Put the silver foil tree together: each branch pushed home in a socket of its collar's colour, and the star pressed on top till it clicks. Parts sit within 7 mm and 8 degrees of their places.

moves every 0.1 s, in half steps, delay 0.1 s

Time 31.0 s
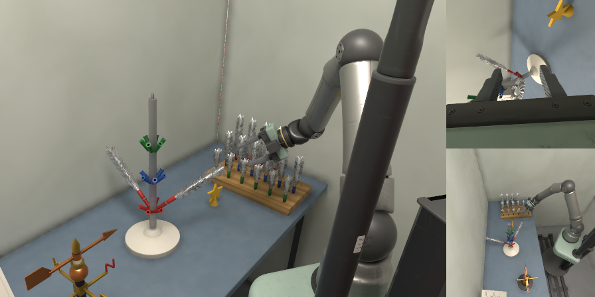C526 R529641527419557515552581473058e575540458

R546494552478528499500
R546496552478528499500
R544496552478528501500
R542494552476528501500
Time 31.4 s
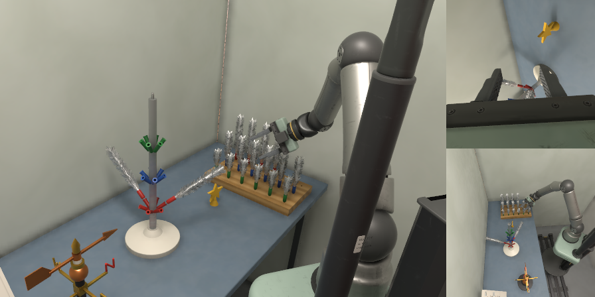C526 R540640539423560522544574449058e577542461

R542494550476526501500
R542496548475526503500
R542498548475528503500
R540498548475528503500e497520522
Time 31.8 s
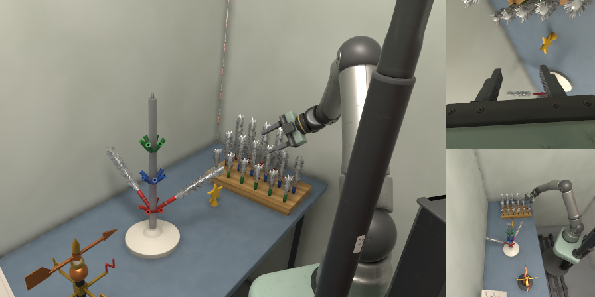C526 R549639550427564525530563428058e578545466

R540498548475526503500e497522524
R539500545475524505500
R539502545475526505500
R539504545475526505500
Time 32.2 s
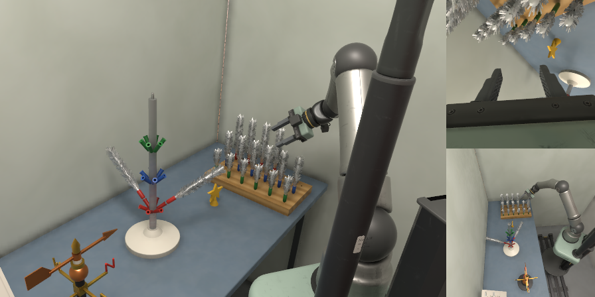C526 R557638559429566526515549414058e578551471

R537506545475526505500
R535508545475526505500
R530510546475526507500
R528512546475526507500
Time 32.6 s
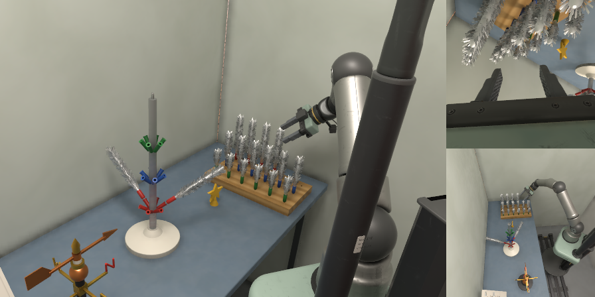C526 R565640569432568526495532405058e580559478

R529518544475526507500
R522522545475524507500
R518532551477524507500
R511544554479524505500
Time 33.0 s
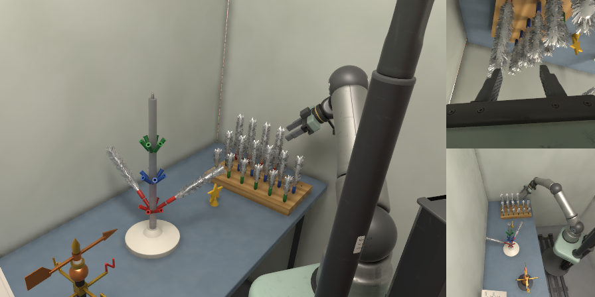C526 R571644579433570525475511404058e583570486

R494552548483518504500
R475556537492510503500
R464550526498504502500
R465542518
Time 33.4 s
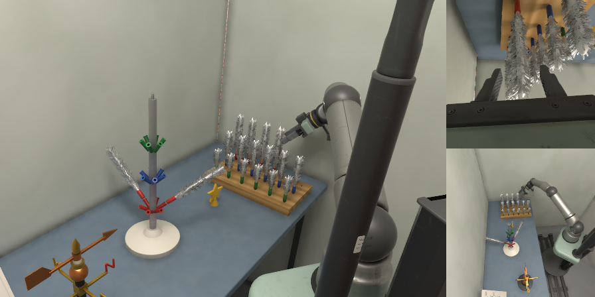C526 R568656589434571525465500406058e582584493

R468532512
R475526509
R485514506
hold
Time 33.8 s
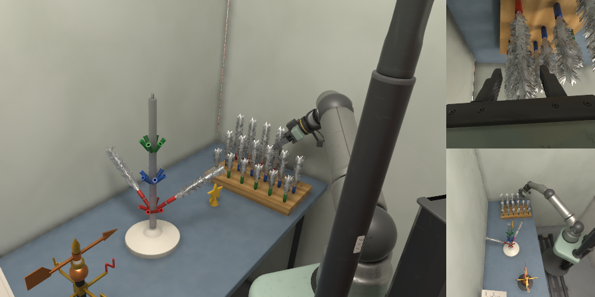C526 R562663591434571525465500406058e581588494

hold
hold
R502500500500500500470
hold
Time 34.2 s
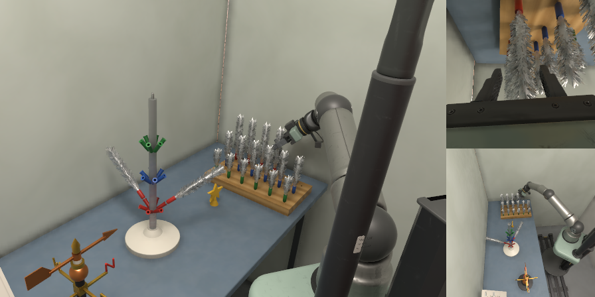C526 R562663591434571525465501407031e581588494

hold
hold
R500500500500500500496
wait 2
R502474502
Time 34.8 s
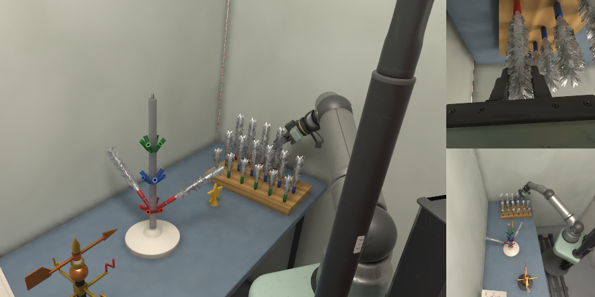C526 R562663591433570525465500406030e581589495

R502446502
R502422498502500498500e490460485
R501408496e486452480
R498394488
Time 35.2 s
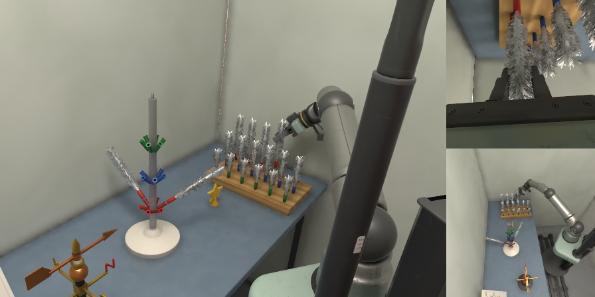C526 R562647591434571526464501407030e579581491

R499388478
R498388466500498498500
R497392457501496496500
R496396449503492494500
